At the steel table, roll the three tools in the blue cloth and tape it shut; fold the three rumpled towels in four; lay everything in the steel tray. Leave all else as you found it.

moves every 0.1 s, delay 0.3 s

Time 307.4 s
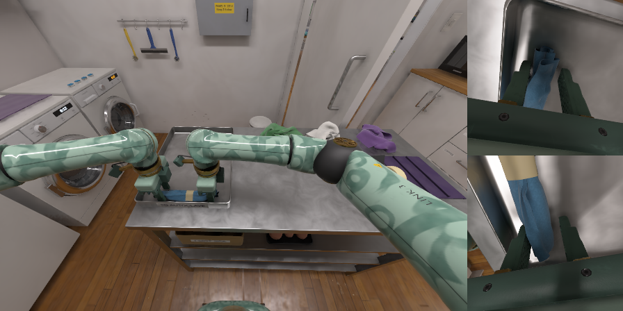C545 R483617321500600500501500600036e554558305 L442616321500600500500500600036e384549281 E500545

R500484500 L500485499
R500492500
L500498500
hold
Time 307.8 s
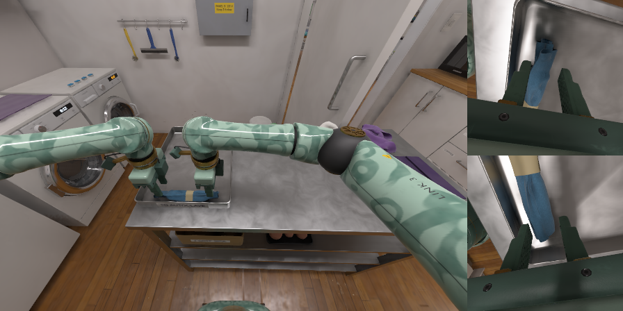C545 R483608321500600500501500600036e555552306 L442608321500600500500500600036e383545281 E500545

hold
R505497499 L502499499
R511495498501501500500 L504499499501500501493
R520493497501502500500 L508499499
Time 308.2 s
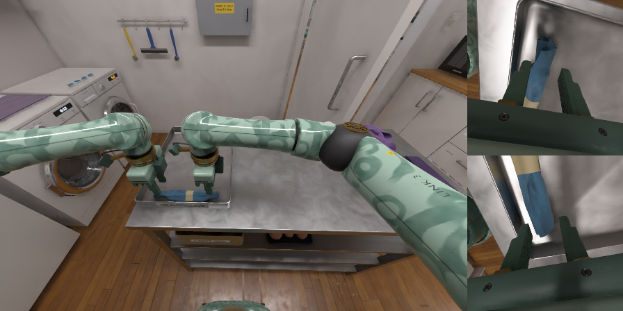C545 R483606321500600500501500600036e554550306 L442606321500600500500500600036e383544281 E500545

R529490497500503500500 L511500498500500500486
R537487496499504500500 L513500498
R541486495499505499500 L515500498500500500480
R543485494499505499500 L518500498
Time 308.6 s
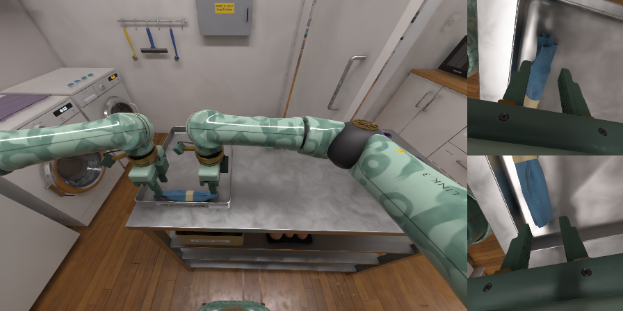C545 R488604320500600501503499600036e560549307 L444606321499600501500499600036e384543282 E500545

R543485494500506499500e541490492 L519501498500500500491
R544485493499507500500 L520502498
R544485493499507500500 L522502498
R543486494499507499500 L522503498
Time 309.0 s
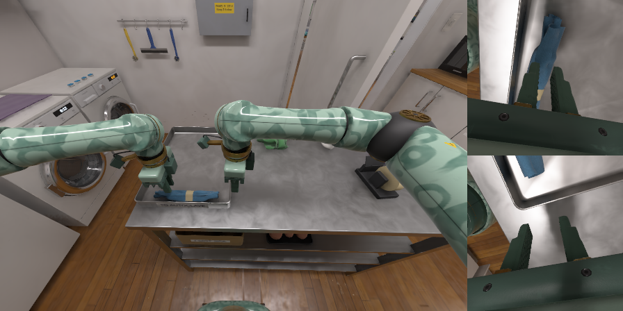C545 R505598319500600501510499600036e577543306 L451606320499600500500500600016e388543286 E500545

R543486494499507499500 L521503498500500500491
R543486493500507499500 L516505498
R543487493500507499500 L512506499
R539489493499507500500 L507507499
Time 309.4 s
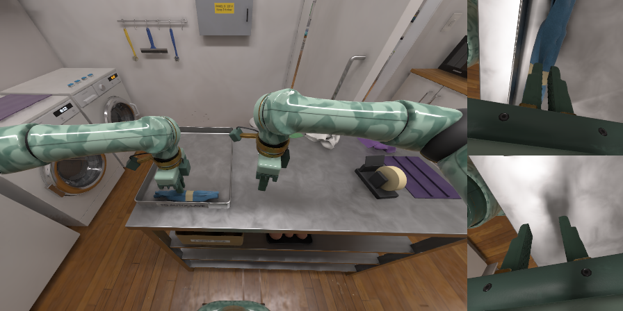C545 R524592316499600501520499598036e595539300 L460607320499600500500500600009e395544291 E500545

R532491494499506500500 L503507500
R523494495499504499500 L500505500
R514496497 L499503499
R507498498
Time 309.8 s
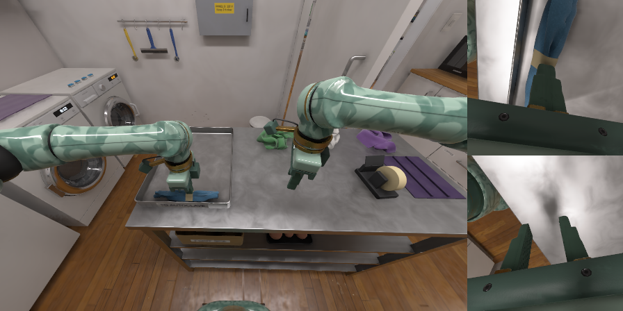C545 R542586314499600501530499595036e611535290 L465610320499600500500500600000e399546294 E500545

R502499499500501500500
hold
hold
L500501500
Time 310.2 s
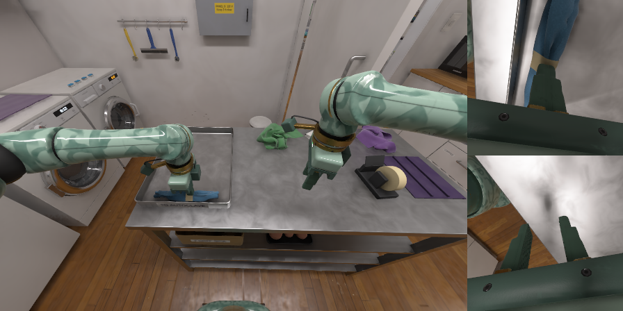C545 R550584312500600500534500594036e617534285 L465612320499600500500500600000e400547294 E500545

L500502500
L500502499
L500503499
L500503500
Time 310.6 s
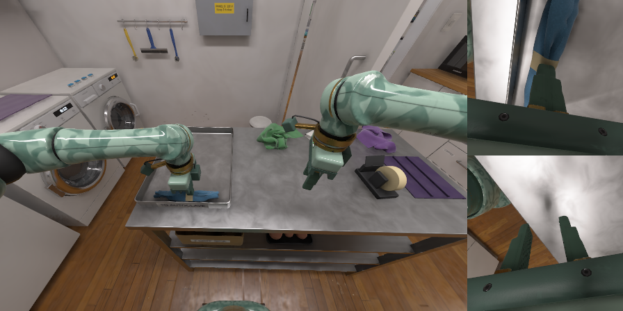C545 R550584312500600500535500594036e617534285 L465612320499600500500500600000e400547294 E500545

L500503500
L500503499
L500503499
L500503500
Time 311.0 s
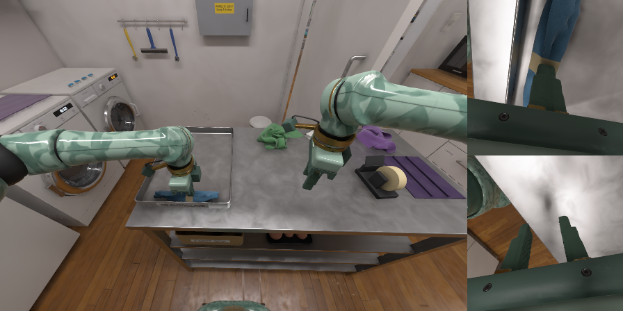C545 R550584312500600500535500594036e617534285 L465614320499600500500500600000e400548294 E500545

hold
hold
L500503500
hold
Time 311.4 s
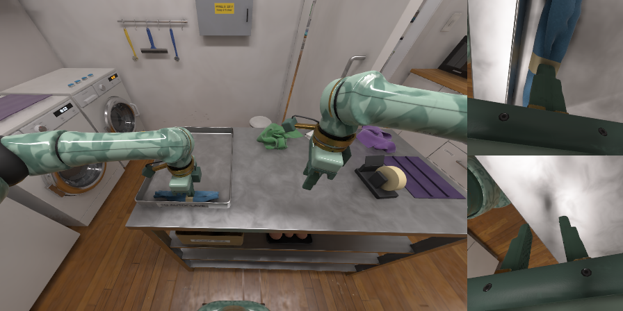C545 R550584313500600500535500594036e617534285 L466614320499600500500500600000e400548294 E500545

hold
L499500500
L499497500500500499510
L499491500500500499508
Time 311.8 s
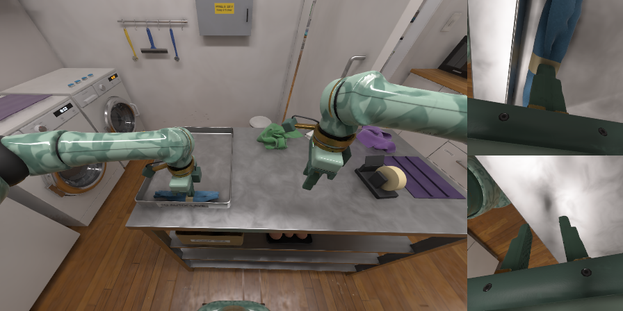C545 R550584313500600500535500594036e617534285 L466614320499600500500500600000e400548294 E500545

L498484500500499500512
L495479498500498500500
L491475497500496500514
L485472496500494500500
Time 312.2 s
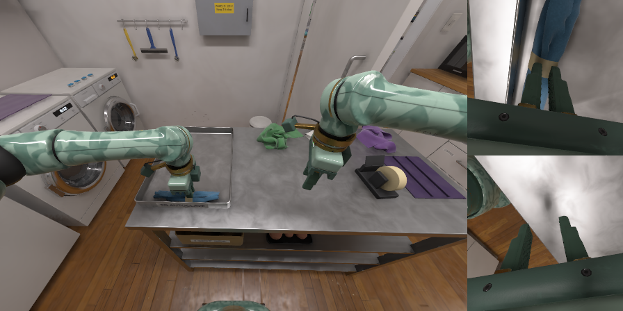C545 R550584312500600500535500594036e617534285 L465612320500600500500500600007e399547294 E500545

L480470494500492500509
L477470492500491500500
L476470492499490500509
L477472493499491500500
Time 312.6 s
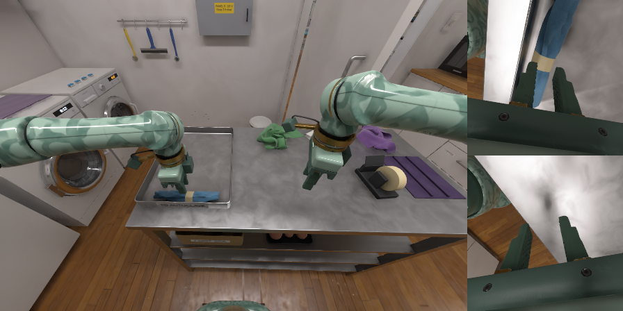C545 R550584312500600500535500594036e617534285 L461602319500600500494500600022e395540291 E500545

L480476494500492501500
L486483496500494501500
L492489497499496500500
L496495498
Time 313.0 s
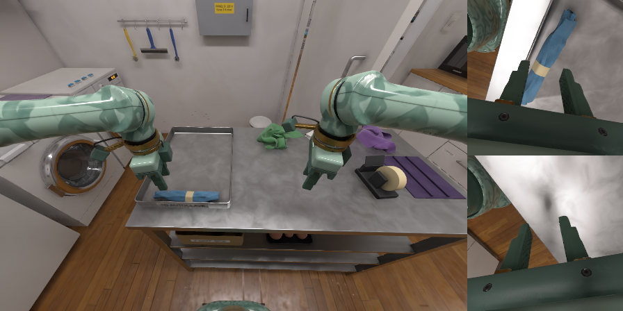C545 R550584312500600500535500594036e617534285 L451589315501600500480500598040e386532283 E500545

hold
hold
B500499500
B501493500
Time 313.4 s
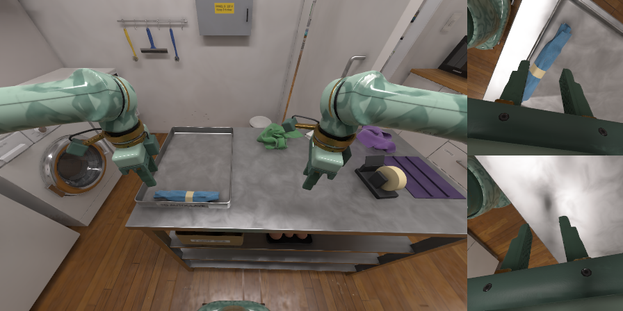C545 R550584312500600500535500594036e617534285 L447584314501600500474500596040e383529280 E500545

B503481500
L502499500 B505467500
B507457499
B508449499
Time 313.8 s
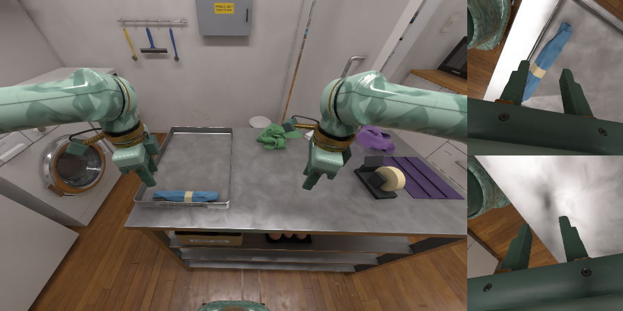C545 R550584313500600500535499594036e617534285 L447584314501600500474500597040e383529280 E500545

B509444500
R501500500 B509443500
B509445499
B508452499
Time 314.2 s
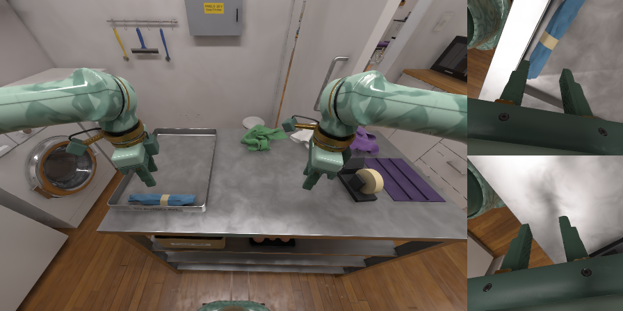C545 R550584312500600500535500594036e614534284 L447584314501600500474500597040e381529279 E500545

B506461500
B504474500
B502488500
hold
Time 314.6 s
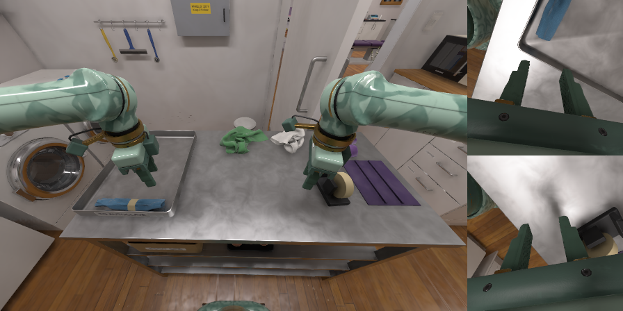C545 R549585313500600500535500594036e614534284 L447584314500600500474500597040e380529279 E500545

hold
hold
hold
hold
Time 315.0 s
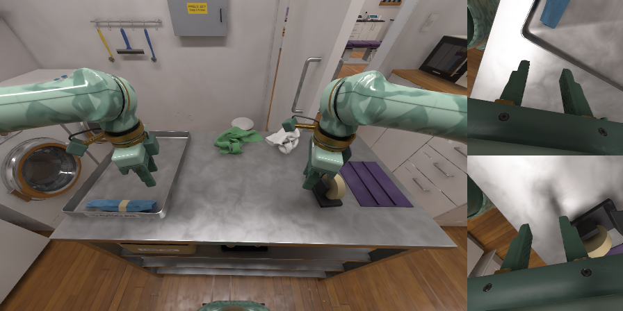C545 R550584313500600500535500594036e617534285 L447584314501600500474500597040e384529280 E500545

hold
hold
hold
R499500504501502500500
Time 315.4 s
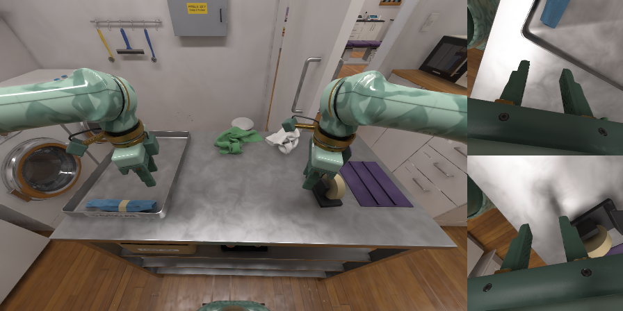C545 R550584313500600500535500594036e617534285 L447584314501600500474500597040e383529280 E500545

R497501509502504501500
R495504516503507501500
R493505524505510502500
R491506531507513503500
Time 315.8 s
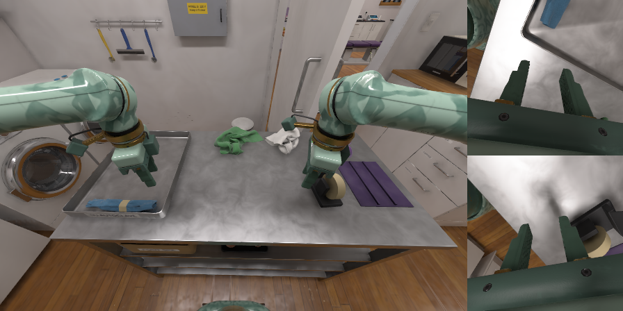C545 R549585314500600501537499593036e616534285 L447584314501600500474500597040e383529280 E500545

R490506535508515502500
R489506537508516502500
R489506537508516503500
R490507537509516503500
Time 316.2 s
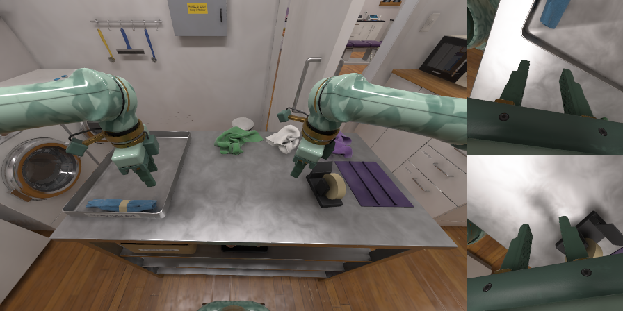C545 R546587326498600509552493585036e613536288 L447584314501600500474500597040e383529280 E500545

R490507537509515503500
R490506538509515503500
R490507537509516504500
R490509537509516505500
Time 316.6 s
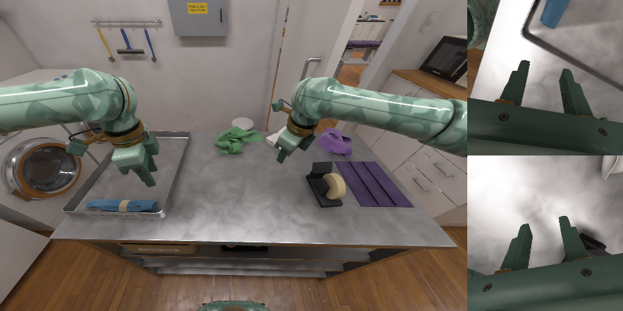C545 R541591342498598521571487569036e606538293 L447584314501600500474500597040e383529280 E500545

R491511536508515505500
R491514537509515506500
R490516537509514507500
R491516537509514507500
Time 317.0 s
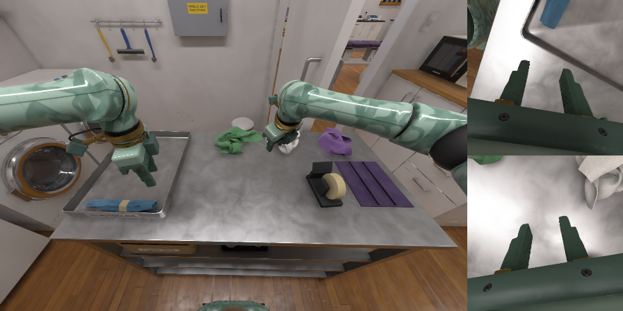C545 R537595358499595533586484549036e599542298 L447584314501600500474500597040e383529280 E500545

R491516537509514508500
R491516537509514508500
R491516536509514507500
R492514532508512507500
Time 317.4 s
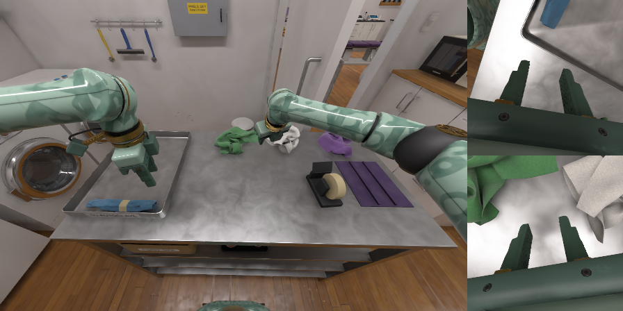C545 R533602374498590544596489527036e590549302 L447584314501600500474500597040e383529280 E500545

R494511527507511506500
R496507520506508504500
R497505512504505503500
R498502505
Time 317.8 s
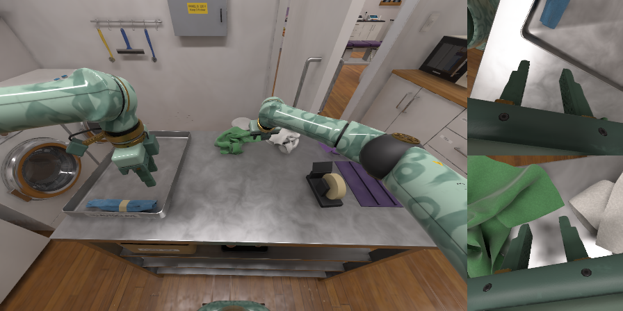C545 R530609389499585553600497506036e578555304 L447584314501600500474500597040e383529280 E500545

hold
R500499500501500500500
hold
hold
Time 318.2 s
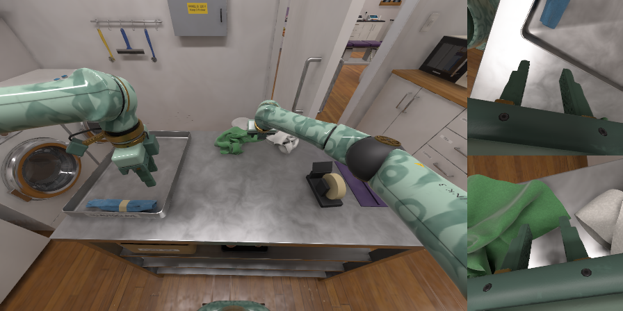C545 R529612394500582557600500500036e572557305 L447584314501600500474500597040e383529280 E500545

R501500502
R502502506500500500497
R502505509501500500500
R502506510
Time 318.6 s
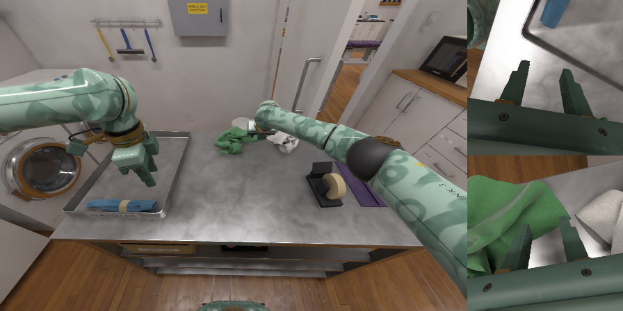C545 R529612394500582557600500500036e572557305 L447584314501600500474500597040e383529280 E500545

R502506508
R501506506
R500505504
R500503502
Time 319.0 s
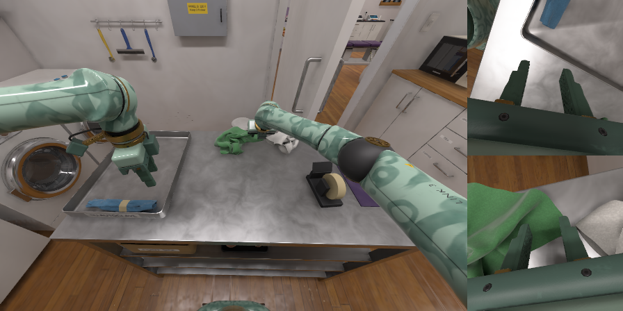C545 R530614398500582558600500500036e568558305 L447584314501600500474500597040e383529280 E500545

R500501500
hold
hold
hold
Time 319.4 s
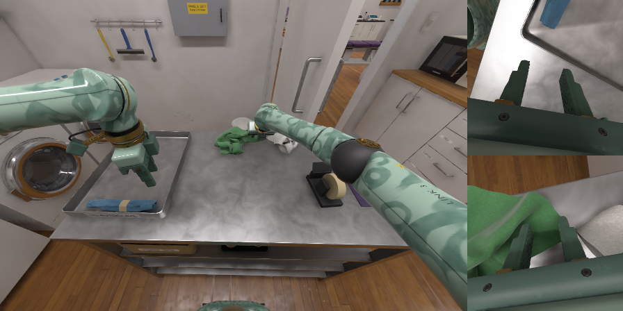C545 R530617399500582558600500500033e564559305 L447584314501600500474500597040e383529280 E500545

R500500500
R500501500
R500502499
R500503499
R500503500
R500502500
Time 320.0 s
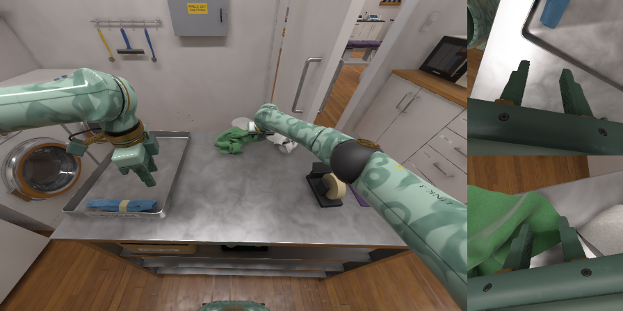C545 R530617399500582558600500500033e564559305 L447584314501600500474500597040e383529280 E500545

R500502499
R500503499
hold
hold
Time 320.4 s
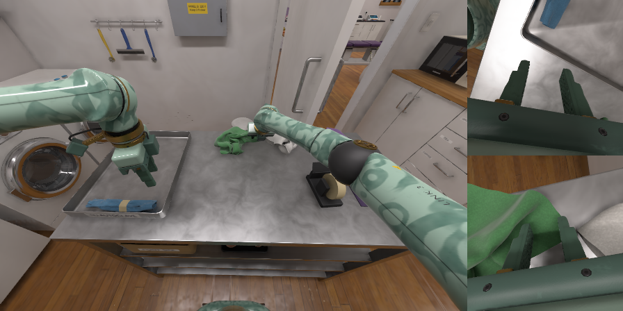C545 R530618399500582558600500500033e563560305 L447584314501600500474500597040e383529280 E500545

hold
R501503499500500500494
hold
hold
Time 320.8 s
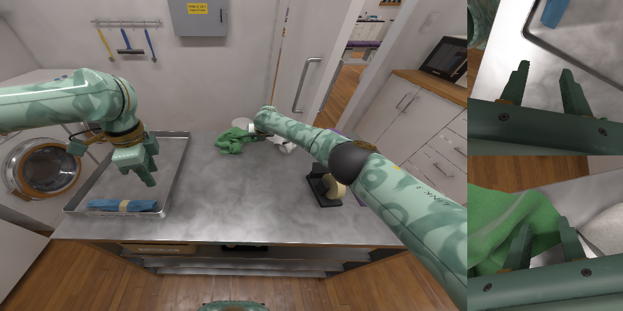C545 R530618400500581558600500500033e563560305 L447584314501600500474500597040e383529280 E500545

R500503500499500500500
R500503500499500500495
hold
hold
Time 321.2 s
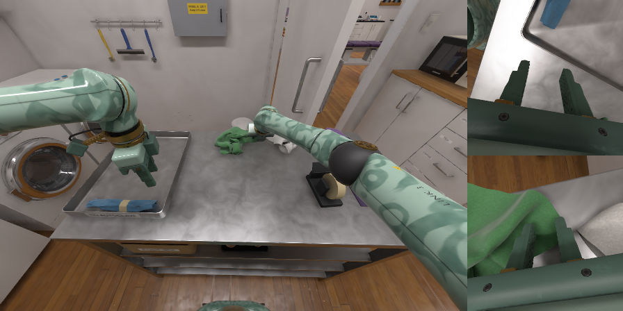C545 R530618400500581558600500500027e564560305 L447584314501600500474500597040e383529280 E500545

hold
R500503499500500500495
hold
hold
hold
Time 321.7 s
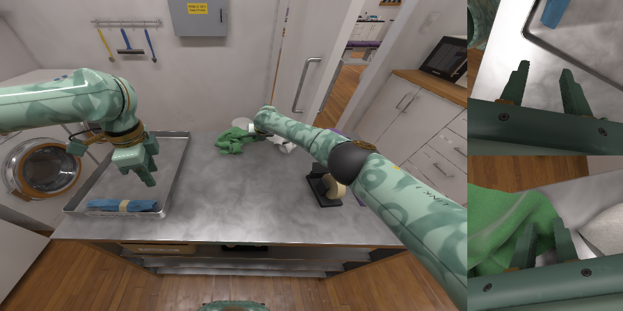C545 R530618400500581558600500500017e563560305 L447584314501600500474500597040e383529280 E500545

R500503499499500500495
hold
hold
hold
hold
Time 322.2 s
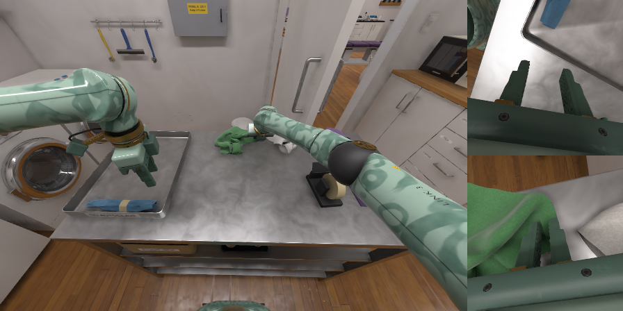C545 R530618400501581558600499500012e563560305 L447584314501600500474500597040e383529280 E500545

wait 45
R501503499499500500494
R501503499499500500494
R500503499500500501495
hold
hold
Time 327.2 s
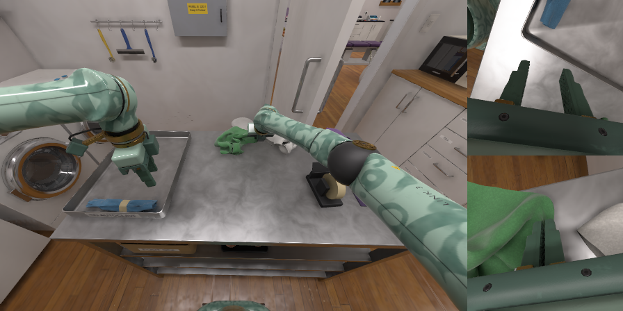C545 R530618400501581558600499500003e563560305 L447584314501600500474500597040e383529280 E500545

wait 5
R500501499
R499497498
R498489496499500499500
R497481495
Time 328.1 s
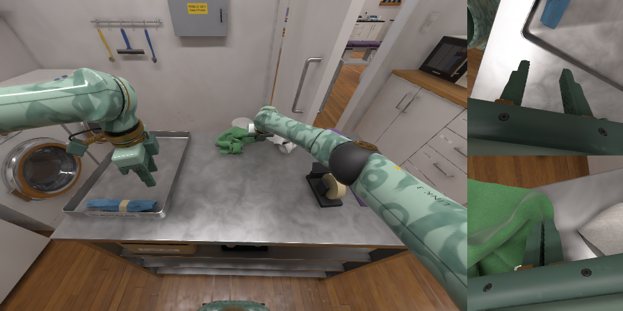C545 R530618400500581558600500500002e564560305 L447584314501600500474500597040e383529280 E500545

R497476494499500500500
R497474493
R495473492
R495470490
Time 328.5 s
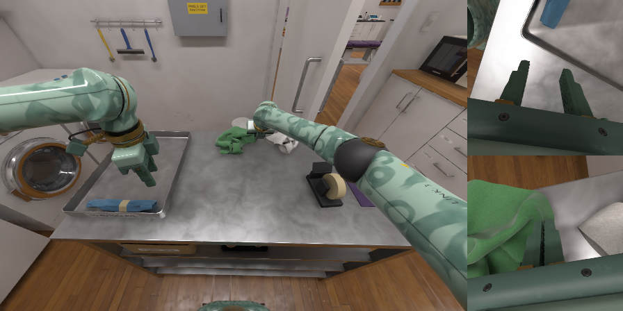C545 R529613398501582558600499500002e566558305 L447584314501600500474500597040e383529280 E500545

R494467487
R494465485e513481500
R493463482501499500500
R493462481
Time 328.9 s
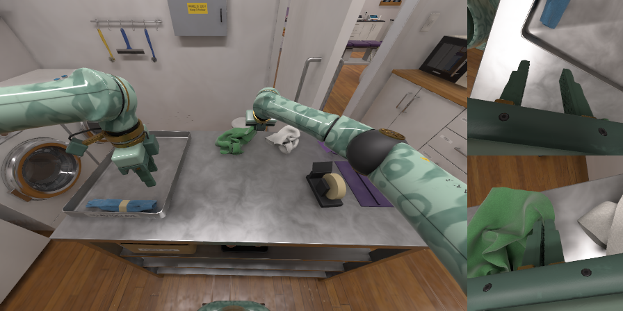C545 R527600394500582558600500500002e571553305 L447584314501600500474500597040e383529280 E500545

R493462481501500500500
R493462482
R493462482501500499500
R493461481501500499500
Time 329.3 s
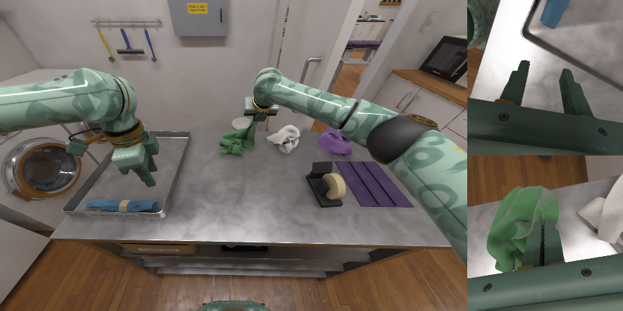C545 R524583387500581559600500501002e577546306 L447584314501600500474500597040e383529280 E500545

R494462479501500500500
R495464478501500500500
R496465476502501500500
R497466474502501500500
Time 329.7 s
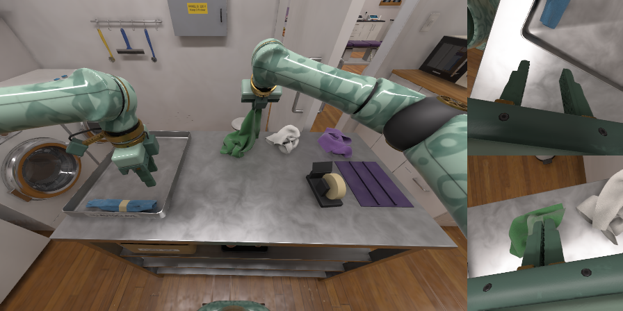C545 R521567379500579561600500501002e580537305 L447584314501600500474500597040e383529280 E500545

R498467473502500500500
R498467473502500499500
R498467473502500499500
R498467473502500500500
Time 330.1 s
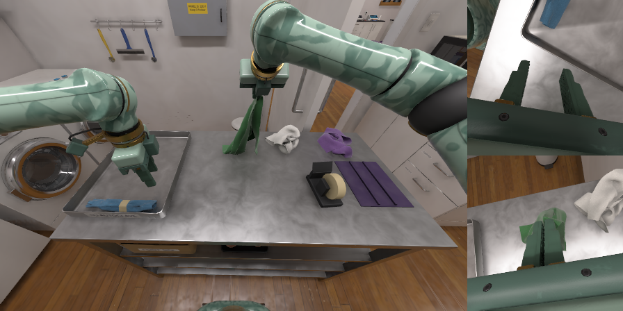C545 R519551368500577564600500500002e582528304 L447584314501600500474500597040e383529280 E500545

R498467473502500500500
R498467473502500500500
R499470476502501500500
R499475479502501500500
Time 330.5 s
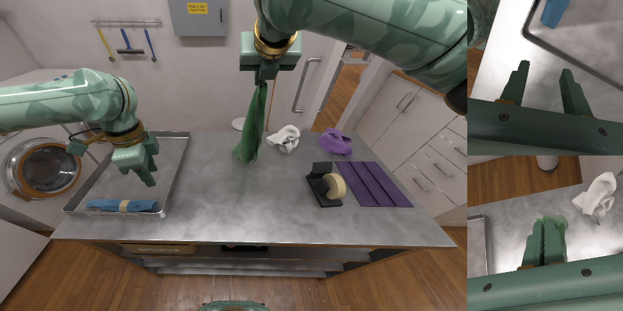C545 R518536356500574567600500500002e585517300 L447584314501600500474500597040e383529280 E500545

R499482485
R499489492501500500500
R499495496
R500498498
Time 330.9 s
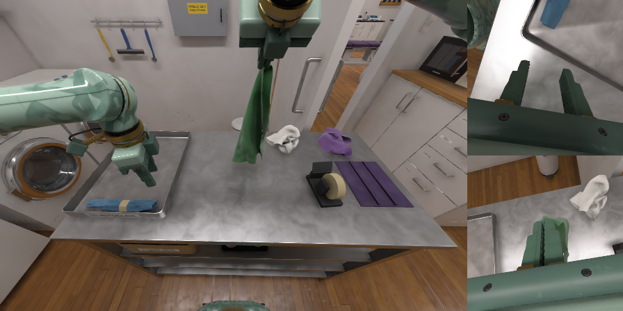C545 R517524347500572570600500500002e586506296 L447584314501600500474500597040e383529280 E500545

hold
hold
hold
hold
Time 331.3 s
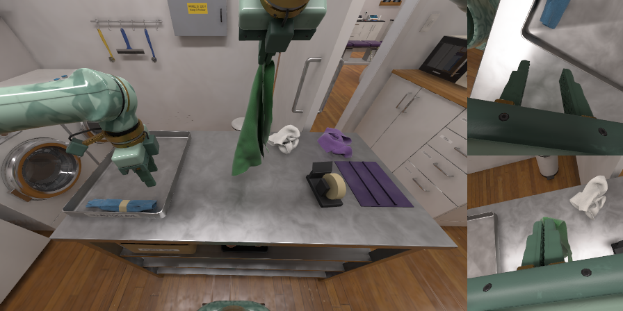C545 R517522345500571570600500500002e586504294 L447584314501600500474500597040e383529280 E500545

hold
hold
hold
hold
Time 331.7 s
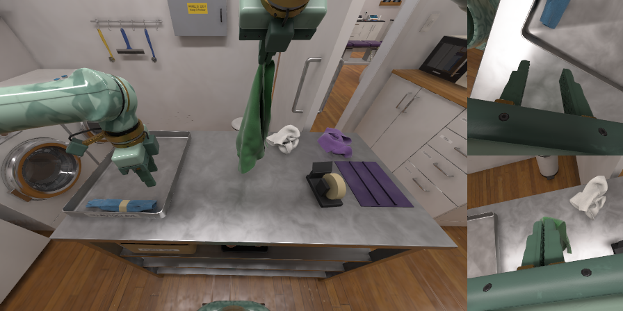C545 R517522345500571570600500500002e586504294 L447584314501600500474500597040e383529280 E500545

hold
hold
hold
hold
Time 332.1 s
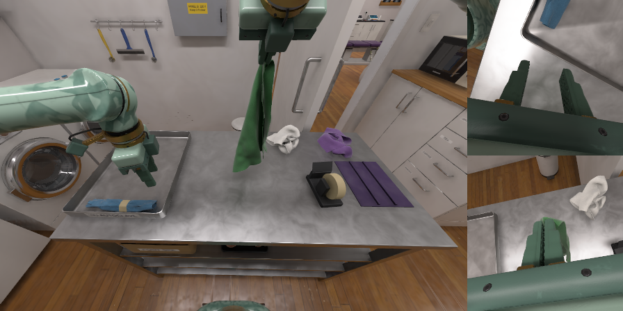C545 R517522345500571570600500500002e586504294 L447584314501600500474500597040e383529280 E500545

hold
hold
hold
hold
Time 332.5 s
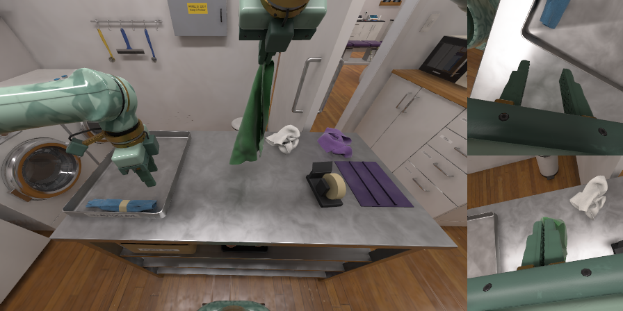C545 R517522345500571570600500500002e586504294 L447584314501600500474500597040e383529280 E500545

hold
hold
hold
hold
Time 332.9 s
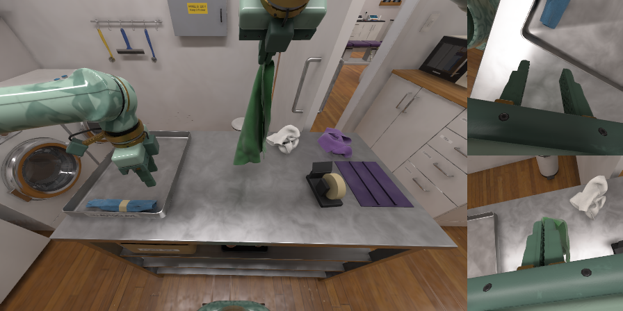C545 R517522345500571570600500500002e586504294 L447584314501600500474500597040e383529280 E500545

hold
hold
hold
hold
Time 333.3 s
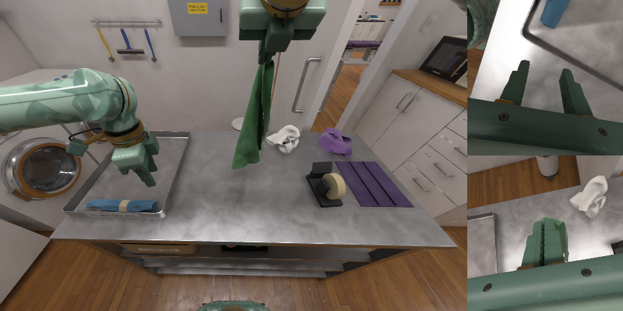C545 R517522345500571570600500500002e586504294 L447584314501600500474500597040e383529280 E500545

hold
hold
hold
hold
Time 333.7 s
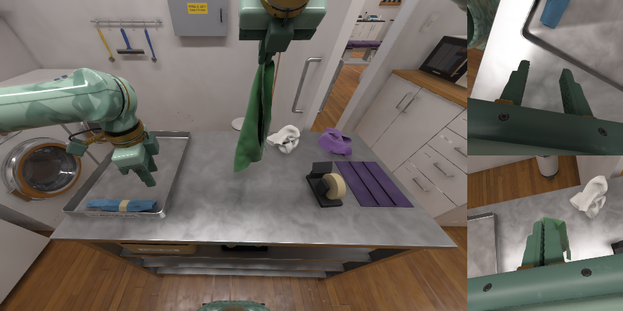C545 R517522345500571570600500500002e586504294 L447584314501600500474500597040e383529280 E500545

hold
hold
hold
hold
